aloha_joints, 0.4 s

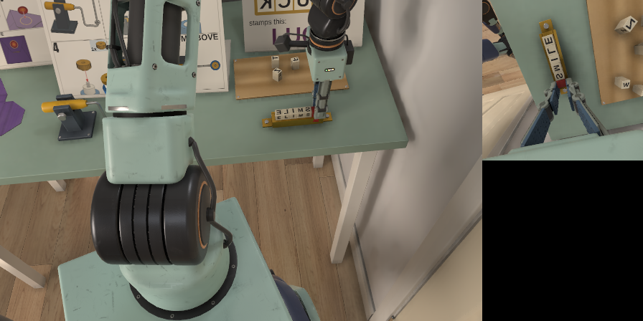R joints 24 46 -36 107 41 40 24, 322 -376 862, 0 0 -100, 95 -32 0, 17. Torso joints 390. Base. Camera -209 -38 1560, 55 -15 -82, -37 -92 -8
[0.427, 0.810, -0.625, 1.872, 0.720, 0.701, 0.418, 0.12, 0.390, 0.000, 0.000, 0.000]

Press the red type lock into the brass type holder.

[0.424, 0.808, -0.627, 1.871, 0.717, 0.705, 0.422, 0.20, 0.390, 0.000, 0.000, 0.000]
